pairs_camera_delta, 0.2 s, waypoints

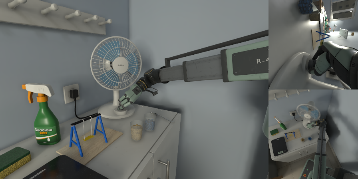R -69 91 775, -72 60 36, -26 25 -93, 14, tips 15 26 124, 16 66 125, 7 43 72, -10 40 64. Camera 334, 0 -97 -25

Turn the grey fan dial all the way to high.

position x=+1 y=+0 z=+0 rotation rx=-0.1 ry=+2.2 rz=+0.6 grip=-13 thumb thumb_x=+2 thumb_y=+24 thumb_z=-8 index index_x=+3 index_y=-22 index_z=-8 middle middle_x=+0 middle_y=+0 middle_z=-3 ring ring_x=+0 ring_y=+0 ring_z=-3
